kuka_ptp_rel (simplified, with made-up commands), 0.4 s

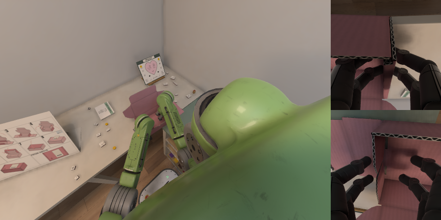R joints 20 -35 64 82 34 -115 -72, 437 -346 48, 24 -16 -96, 2 99 -16, 63, tips 19 -31 146, 18 49 146, -18 31 146, -18 -31 146. L joints -52 -4 46 64 17 -109 -10, 448 -147 32, 41 -2 -91, 7 100 2, 5, tips 18 11 144, 18 -9 142, -18 -9 143, -18 11 145. Torso joints 739. Base. Head -41 54. Camera 87 -50 736, 44 -38 -82, -66 -75 0

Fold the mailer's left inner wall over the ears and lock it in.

R: PTP_REL {A1 1.68, A2 -2.50, A3 12.25, A4 -4.21, A5 16.01, A6 -11.61, A7 11.87}
R: GRIP(60.1)
R: SET_thumb({thumb_x 0.0, thumb_y -1.0, thumb_z -0.1})
R: SET_index({index_x 0.0, index_y -17.3, index_z 2.4})
L: PTP_REL {A1 0.00, A2 0.07, A3 -0.03, A4 -0.06, A5 -0.01, A6 0.02, A7 -0.01}
L: GRIP(0.0)
